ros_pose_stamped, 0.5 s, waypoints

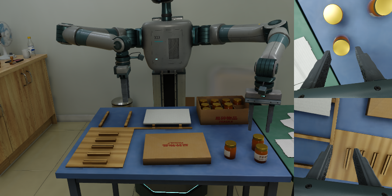R 545 -187 185, 0 0 -100, 100 4 0, 47. L 687 397 96, -1 -1 -100, -22 -98 1, 56. Base. Camera 1677 62 603, -93 -12 -35, -11 99 -5
right_pose: {position: {x: 0.5452, y: -0.1868, z: 0.1851}, orientation: {x: 0.693, y: 0.721, z: 0.000, w: 0.001}}
right_gripper: {position: 0.0472}
left_pose: {position: {x: 0.6869, y: 0.3967, z: 0.0958}, orientation: {x: 0.994, y: -0.110, z: -0.007, w: 0.004}}
left_gripper: {position: 0.0563}
base: {forward: 0.0000, left: 0.0000, turn_left: 0.000}

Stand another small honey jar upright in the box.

right_pose: {position: {x: 0.5445, y: -0.1867, z: 0.1857}, orientation: {x: 0.693, y: 0.721, z: 0.001, w: 0.000}}
left_pose: {position: {x: 0.6916, y: 0.3987, z: 0.0604}, orientation: {x: 0.994, y: -0.111, z: -0.001, w: 0.001}}
base: {forward: -0.0002, left: -0.0002, turn_left: 0.000}
